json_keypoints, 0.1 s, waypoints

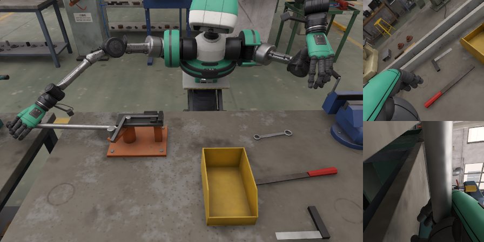R 548 -829 45, 18 -71 -68, 98 5 21, 23, tips 17 27 125, 21 65 125, 4 65 125, -12 65 122, -27 67 109. L 569 264 325, 0 0 -100, -100 0 0, 96, tips 15 12 123, 21 -106 124, 4 -106 125, -13 -107 122, -28 -104 102. Camera 1270 -168 707, -77 1 -64, 1 100 0
{"right": {"points": [525.6, -743.9, 126.2, 526.7, -830.1, 40.0, 568.8, -828.0, 49.3], "thumb": [17.2, 26.9, 124.5], "index": [21.4, 65.1, 125.1], "middle": [4.2, 65.0, 125.3], "ring": [-12.4, 64.9, 121.7], "little": [-27.4, 66.9, 109.2]}, "left": {"points": [568.2, 264.8, 445.4, 510.7, 264.2, 325.2, 626.7, 264.7, 325.6], "thumb": [15.1, 12.0, 123.1], "index": [21.1, -105.7, 124.2], "middle": [4.0, -106.2, 125.3], "ring": [-12.5, -106.9, 121.5], "little": [-28.1, -104.4, 102.2]}}

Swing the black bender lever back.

{"right": {"points": [536.5, -742.3, 126.7, 535.1, -827.9, 40.3, 574.1, -827.2, 48.2], "thumb": [16.4, 30.9, 124.4], "index": [21.4, 64.3, 125.1], "middle": [4.2, 65.1, 125.3], "little": [-27.0, 67.0, 109.2]}, "left": {"points": [568.4, 264.5, 445.8, 510.3, 264.4, 325.8, 626.3, 264.4, 325.8]}}
